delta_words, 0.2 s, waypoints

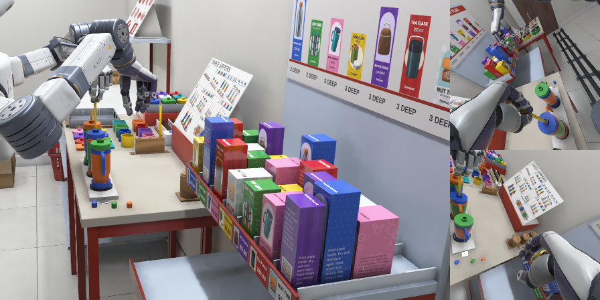R -218 308 1327, 0 100 0, 52 0 85, 24, tips 15 27 125, 24 66 125, 6 66 125, -10 40 66, -21 39 59. L -396 350 1628, 3 100 -5, -62 6 78, 0, tips 15 -39 124, 24 -52 125, 6 -50 125, -10 -41 61, -22 -40 56. Base. Camera 1471, 1 29 96, 100 -5 0

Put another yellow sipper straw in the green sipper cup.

R near 1 open 1t500499499i500500501m500501501r500500500l500500500 L down 37 tipaway 3 tipleft 1 open 1t501496499i499503499m500500500r500500500l500500500 B500500500
